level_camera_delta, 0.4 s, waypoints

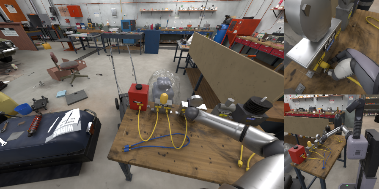R 316 559 442, -24 71 66, 91 40 -10, 4, tips 12 28 104, 14 50 105, 5 38 53, -8 36 47. Base. Camera 613, 0 64 77, 100 0 0

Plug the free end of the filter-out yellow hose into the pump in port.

R499501501500499500503t500497500i500502500m500500500r500500500 B500500500
